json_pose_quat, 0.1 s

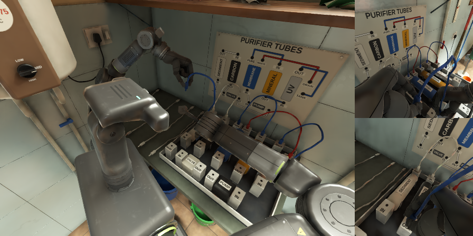R 372 92 1066, -10 31 -95, 92 38 3, 2, tips 16 38 124, 24 52 125, 5 58 126, -10 42 56, -22 42 51. L 385 204 1262, -13 -57 -81, -97 24 -1, 2, tips 16 -35 123, 16 -59 125, 7 -46 63, -10 -43 55, -22 -42 50. Base. Camera 28 -249 1569, 43 63 -65, 82 -57 0
{"right": {"position": [0.372, 0.092, 1.066], "rotation": [0.128, -0.547, -0.821, -0.101], "gripper": 0.002, "thumb": [0.016, 0.038, 0.124], "index": [0.024, 0.052, 0.125], "middle": [0.005, 0.058, 0.126], "ring": [-0.010, 0.042, 0.056], "little": [-0.022, 0.042, 0.051]}, "left": {"position": [0.385, 0.204, 1.262], "rotation": [0.237, 0.585, -0.752, 0.192], "gripper": 0.002, "thumb": [0.016, -0.035, 0.123], "index": [0.016, -0.059, 0.125], "middle": [0.007, -0.046, 0.063], "ring": [-0.010, -0.043, 0.055], "little": [-0.022, -0.042, 0.050]}, "base": [0.000, 0.000, 0.000]}

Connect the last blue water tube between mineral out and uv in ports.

{"right": {"position": [0.389, 0.048, 1.074], "rotation": [0.123, -0.545, -0.824, -0.094], "gripper": 0.000, "thumb": [0.017, 0.054, 0.118], "index": [0.022, 0.044, 0.121], "middle": [0.005, 0.046, 0.120], "ring": [-0.010, 0.043, 0.056], "little": [-0.022, 0.041, 0.051]}, "left": {"position": [0.396, 0.149, 1.235], "rotation": [0.231, 0.591, -0.749, 0.193], "gripper": 0.000, "thumb": [0.019, -0.062, 0.111], "index": [0.021, -0.033, 0.112], "middle": [0.007, -0.045, 0.062], "ring": [-0.010, -0.044, 0.055], "little": [-0.022, -0.043, 0.050]}}
